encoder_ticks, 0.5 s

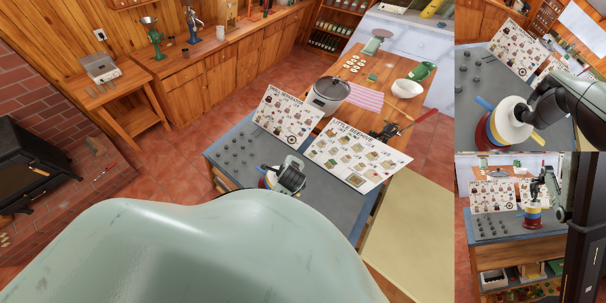R joints 11 -7 136 3 -89 -3, 493 -53 251, 7 -1 -100, 99 -13 7, 8, tips 20 37 148, 21 75 150, 8 52 89, -14 49 80. Torso joints 786. Base. Camera 89 34 941, 45 26 -85, 50 -87 0
2178,1974,3600,2081,1037,2012,8,20,37,148,21,75,150,8,52,89,-14,49,80,786,0,0,2048

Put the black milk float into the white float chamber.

2328,2047,3610,2179,941,1914,37,20,16,149,19,97,150,8,52,89,-14,49,80,786,0,0,2048
